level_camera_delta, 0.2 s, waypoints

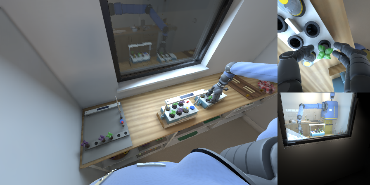R 719 775 620, -2 100 -4, -20 -4 -98, 60, tips 0 -42 177, 15 40 178, -15 40 178. Base. Camera 885, 0 74 68, 100 1 0

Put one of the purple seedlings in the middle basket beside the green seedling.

R500484500500500500501t500500500i500501500m500500500
